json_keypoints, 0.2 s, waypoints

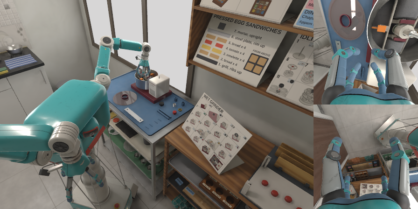R 314 -366 396, 0 0 -100, 0 100 0, 126, tips 0 -73 123, 72 0 123, 0 72 123, -72 0 123. L 183 666 214, -10 -17 -98, -31 94 -13, 40, tips 0 27 123, 27 0 123, 0 -27 123, -27 0 123. Base. Camera 667 -666 1035, -21 75 -63, 96 27 0
{"right": {"points": [314.6, -366.4, 515.7, 314.5, -439.5, 395.7, 314.2, -293.4, 395.6], "thumb": [0.0, -72.6, 123.2], "index": [72.4, 0.0, 123.3], "middle": [0.0, 72.4, 123.3], "ring": [-72.4, 0.0, 123.3]}, "left": {"points": [194.6, 686.2, 331.4, 173.9, 694.4, 209.7, 192.2, 638.0, 217.5], "thumb": [0.0, 26.6, 123.4], "index": [26.8, 0.0, 123.3], "middle": [0.0, -26.6, 123.0], "ring": [-26.6, 0.0, 123.3]}, "base": [0.0, 0.0, 0.000]}

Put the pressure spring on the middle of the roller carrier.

{"right": {"points": [314.4, -366.4, 515.7, 314.3, -439.5, 395.7, 314.0, -293.4, 395.7], "index": [72.3, 0.0, 123.3], "ring": [-72.3, 0.0, 123.3]}, "left": {"points": [235.9, 640.5, 350.8, 214.6, 651.2, 229.3, 236.6, 595.0, 235.7], "thumb": [0.0, 26.7, 123.4], "index": [27.3, 0.0, 123.6], "middle": [0.0, -26.7, 122.9], "ring": [-26.7, 0.0, 123.6]}}
